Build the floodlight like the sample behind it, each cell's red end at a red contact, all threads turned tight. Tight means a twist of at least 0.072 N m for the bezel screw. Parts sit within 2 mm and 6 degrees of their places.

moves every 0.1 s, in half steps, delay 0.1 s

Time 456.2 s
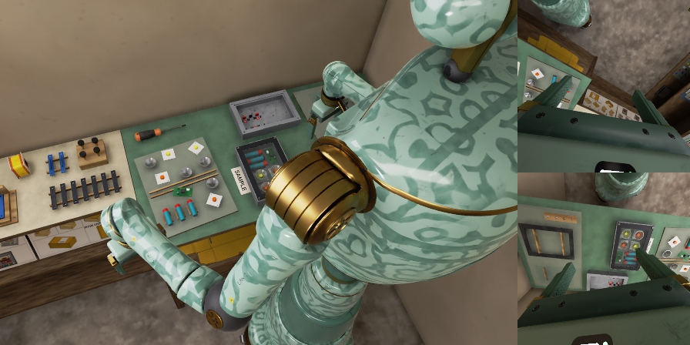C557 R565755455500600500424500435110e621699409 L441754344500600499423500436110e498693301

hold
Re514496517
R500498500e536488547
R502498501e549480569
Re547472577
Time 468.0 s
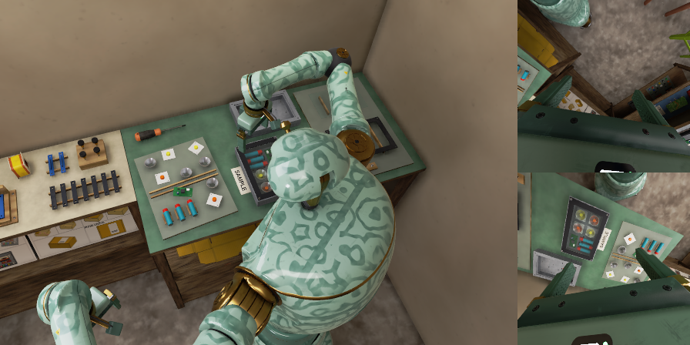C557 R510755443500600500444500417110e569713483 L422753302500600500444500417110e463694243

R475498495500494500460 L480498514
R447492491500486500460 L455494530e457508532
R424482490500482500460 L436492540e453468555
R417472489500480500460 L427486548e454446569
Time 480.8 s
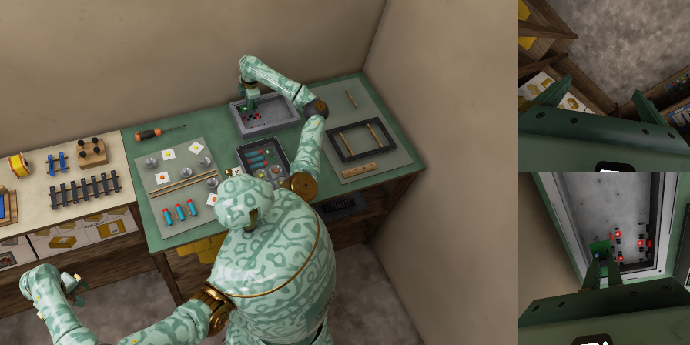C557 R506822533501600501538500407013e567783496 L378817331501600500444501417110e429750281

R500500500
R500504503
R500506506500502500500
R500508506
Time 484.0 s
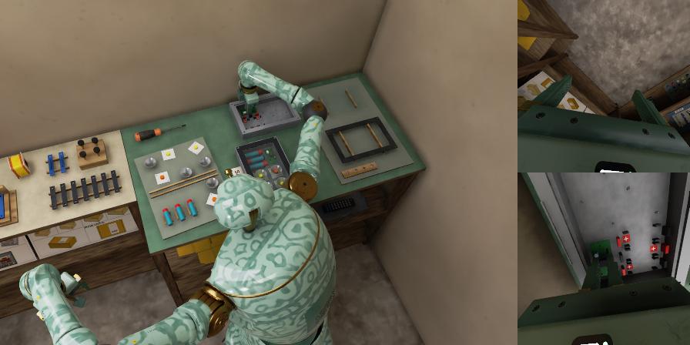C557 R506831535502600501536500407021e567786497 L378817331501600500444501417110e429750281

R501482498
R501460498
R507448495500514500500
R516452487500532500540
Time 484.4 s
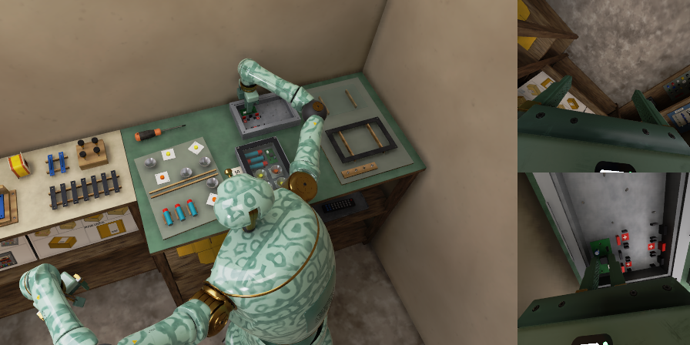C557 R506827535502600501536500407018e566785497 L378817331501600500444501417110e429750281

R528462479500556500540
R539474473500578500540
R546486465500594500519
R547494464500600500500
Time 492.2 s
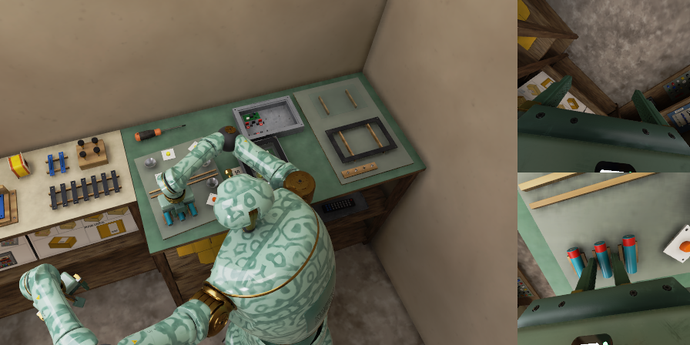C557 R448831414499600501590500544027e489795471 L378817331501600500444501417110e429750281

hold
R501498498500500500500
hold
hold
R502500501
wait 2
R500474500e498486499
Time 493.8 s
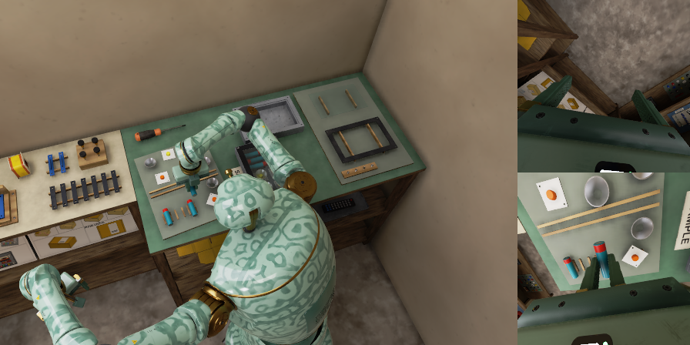C557 R460815433493600499591507542017e508783487 L378817331501600500444501417110e429750281

R572500607496504507500
R572500607498502509500e629536534
R572500607498502509500e629536522
R573500605496504507500e627532509
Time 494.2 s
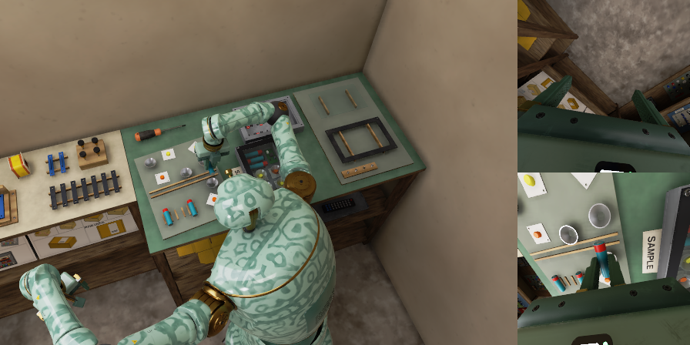C557 R474814456487599496591514539017e535789498 L378817331501600500444501417110e429750281

R572500607496504507500e626524498
R572500607498502509500
R572500607498502509500
R572500607496504507500
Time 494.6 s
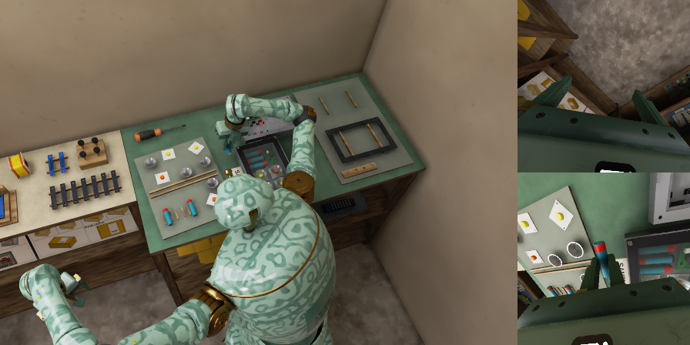C557 R489814478480598493590521537017e561795498 L378817331501600500444501417110e429750281

R570504605496504507500
R564516595499504507500
R554526581499502507500
R541526562500502506500
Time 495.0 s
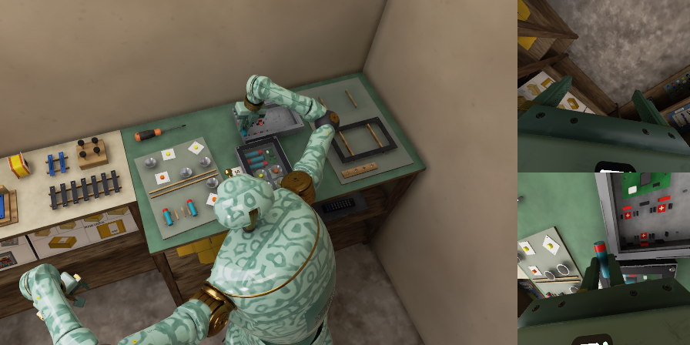C557 R502816499475596490590527534017e581794492 L378817331501600500444501417110e429750281

R527522542500502503500
R514514520
hold
hold
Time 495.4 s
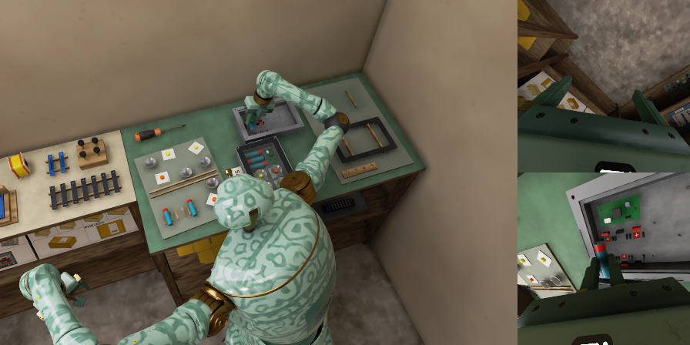C557 R508821509473596489590529533017e588791489 L378817331501600500444501417110e429750281

hold
hold
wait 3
R500512500509500505500
R500526500518500507500
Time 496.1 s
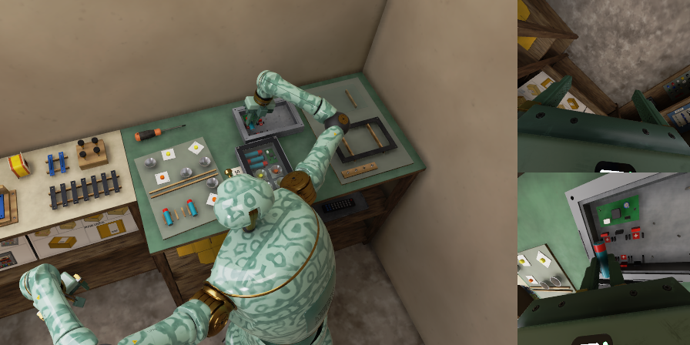C557 R508821509472596490590529533017e588791489 L378817331501600500444501417110e429750281

R502530501522500508500
R502526501519500509500
R501518498512500505500
R502510494
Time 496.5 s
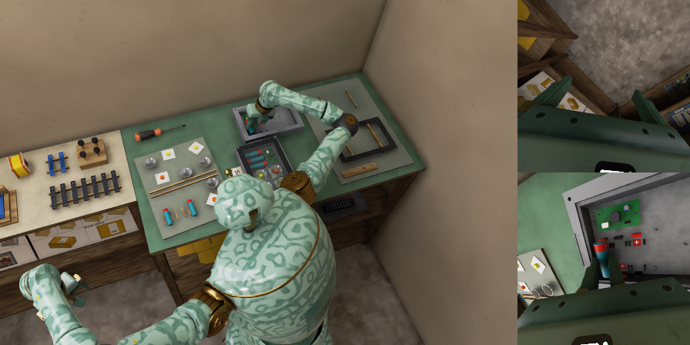C557 R508827510467594503588530538017e594787485 L378817331501600500444501417110e429750281

R502504494
R502502494497500500500
R501502496487500497500
R501504498475500492500
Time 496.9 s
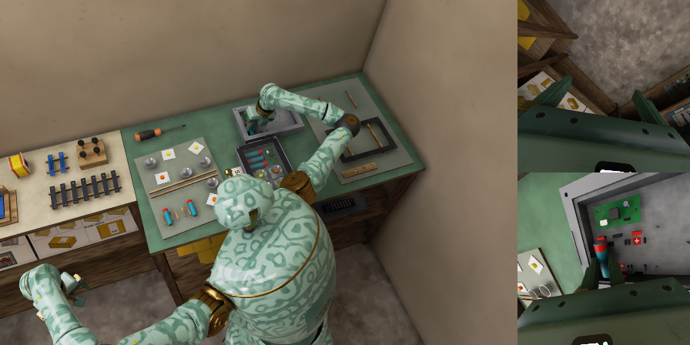C557 R509829509467594503588530537017e595786483 L378817331501600500444501417110e429750281

R500508500478500492500
R499510502488500495500
R499514502494500498500
R499520502
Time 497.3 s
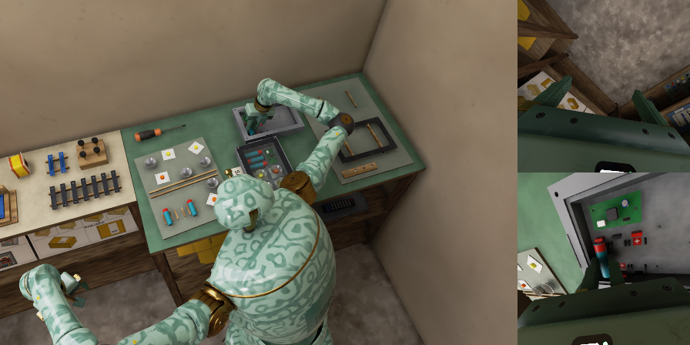C557 R508830509471595490589531533017e591789487 L378817331501600500444501417110e429750281

R499522502
R500522500
hold
hold
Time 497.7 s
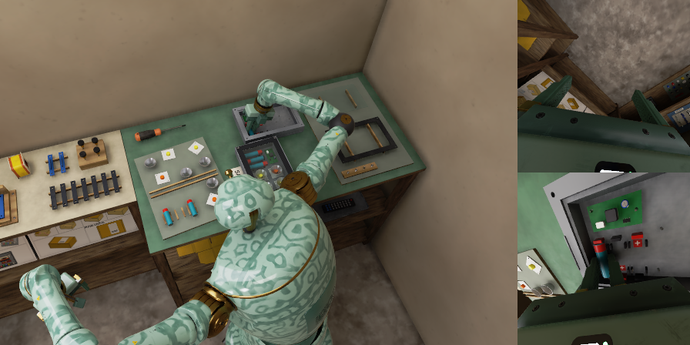C557 R508831509470595490589531533017e591790487 L378817331501600500444501417110e429750281

R500510500
R502502501500500497510
R502500501500500497504
R498498499
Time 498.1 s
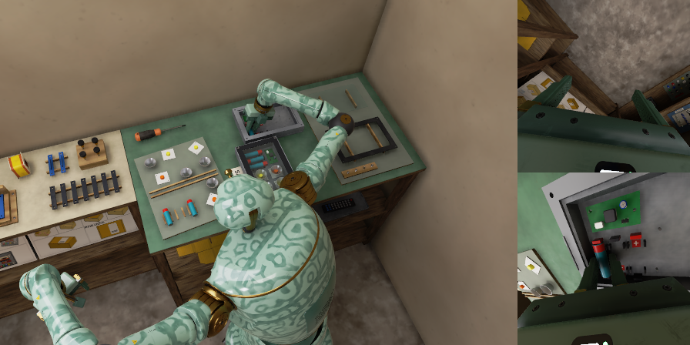C557 R509831509472595489589530533025e591790487 L378818331501600500444501417110e429750281

R500490500
R506476502
R506458500
R499450492500500500507
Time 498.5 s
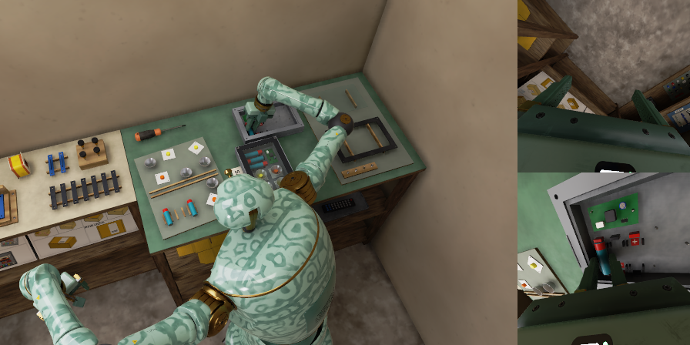C557 R509828509472595490589530533021e590790487 L378817331501600500444501417110e429750281

R485456471501500498500
R469466447502498494500
R453478420502496491500
R443486401503496490500
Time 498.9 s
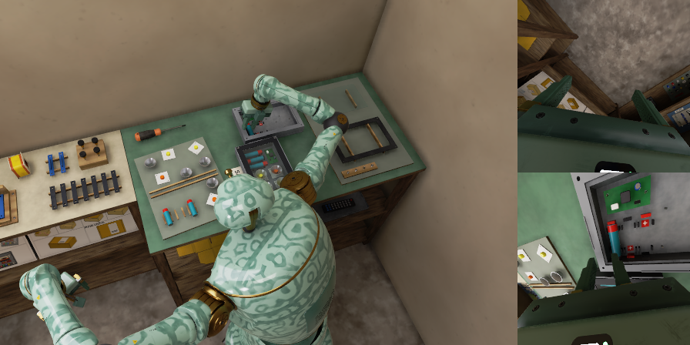C557 R505819501474596491590527534028e587792489 L378817331501600500444501417110e429750281

R440494392503498490500
R436498390503498490500
R435500389503496490500
R436500390503496490500
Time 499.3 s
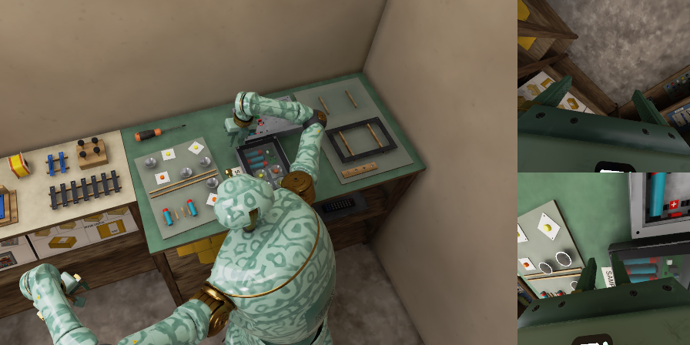C557 R492818479481598494591520537028e568798497 L378817331501600500444500417110e429750281

R436500390503498490500e377474511
R436500387502498491500e377458499
R436500387502498491500
R436500390502498491500
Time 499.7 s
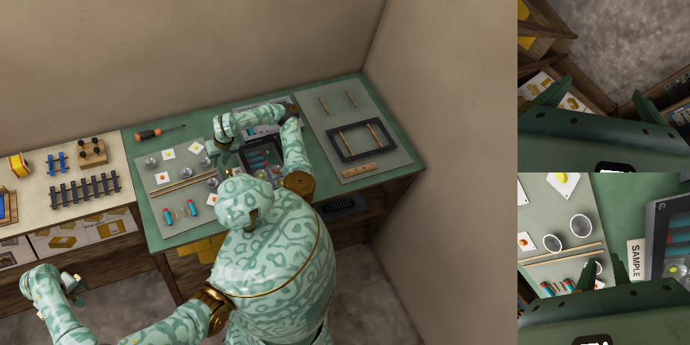C557 R479818455488599497591512540028e542792499 L378817331501600500444500417110e429750281

R434500390502498491500
R436500390501498490500
R443506398501498490500e383480439
R448510410501498493500e402492439
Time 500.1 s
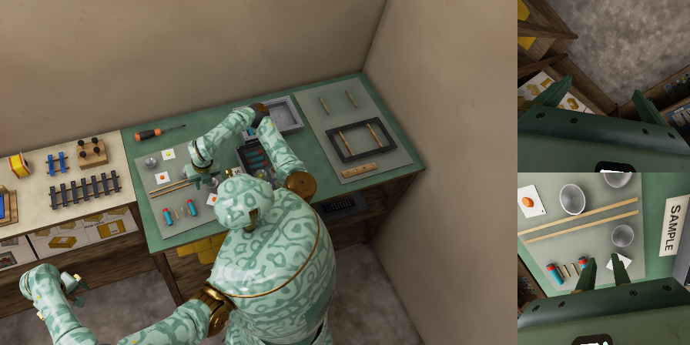C557 R466818433496600500591504542028e514784490 L378817331501600500444500417110e429750281

R459512431501498496500e428502451
R471510451500500497500
R485506474
R495502490497500500500
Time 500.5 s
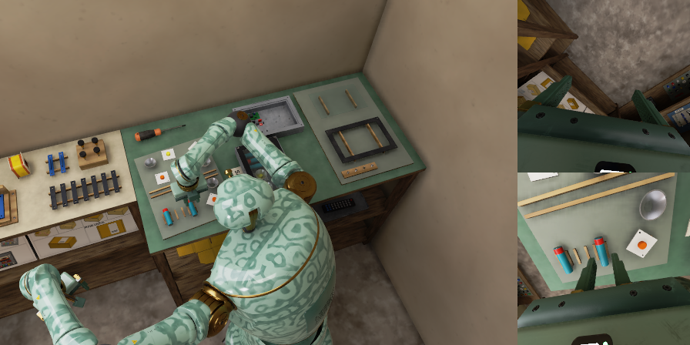C557 R459821419500600502590499543028e498782479 L378817331501600500444501417110e429750281

hold
hold
hold
hold
R500514503
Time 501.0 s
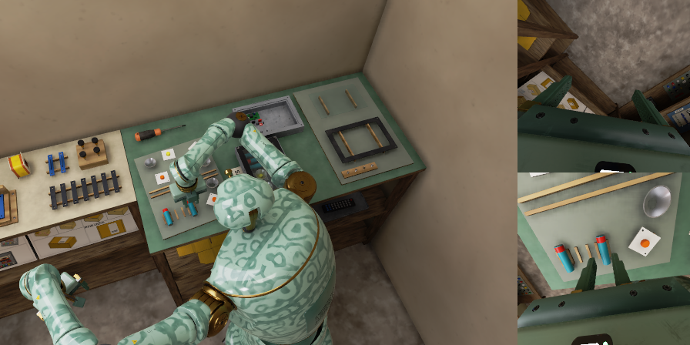C557 R459821419500600501590500543028e497783478 L378817331501600500444501417110e429750281

R500532503
R500542503
R502540501
R500532500
